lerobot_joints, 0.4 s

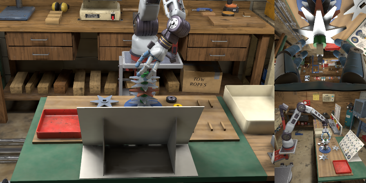R joints -9 26 103 -40 63 31, 811 -60 204, 1 -58 -81, 100 1 0, 78, tips 19 -47 147, 18 47 147, -18 47 147, -18 -47 147. Torso joints 422. Base. Camera 2215 -193 844, -88 7 -47, 7 100 3
{"j1.pos": -9.1, "j2.pos": 26.0, "j3.pos": 103.0, "j4.pos": -39.9, "j5.pos": 63.5, "j6.pos": 31.2, "grip.pos": 62, "thumb_x.pos": 18.9, "thumb_y.pos": -47.2, "thumb_z.pos": 146.6, "index_x.pos": 18.4, "index_y.pos": 46.8, "index_z.pos": 146.6, "middle_x.pos": -18.4, "middle_y.pos": 46.6, "middle_z.pos": 146.7, "ring_x.pos": -18.4, "ring_y.pos": -46.9, "ring_z.pos": 146.6, "t1.pos": 421.8, "forward.pos": 0.0, "left.pos": 0.0, "turn_left.pos": 0.0}

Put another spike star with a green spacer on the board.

{"j1.pos": -9.2, "j2.pos": 26.6, "j3.pos": 103.5, "j4.pos": -40.1, "j5.pos": 62.6, "j6.pos": 32.0, "grip.pos": 57, "thumb_x.pos": 18.9, "thumb_y.pos": -44.2, "thumb_z.pos": 146.6, "index_x.pos": 18.4, "index_y.pos": 44.3, "index_z.pos": 146.6, "middle_x.pos": -18.4, "middle_y.pos": 44.1, "middle_z.pos": 146.7, "ring_x.pos": -18.4, "ring_y.pos": -44.4, "ring_z.pos": 146.6, "t1.pos": 421.8, "forward.pos": 0.0, "left.pos": 0.0, "turn_left.pos": 0.0}
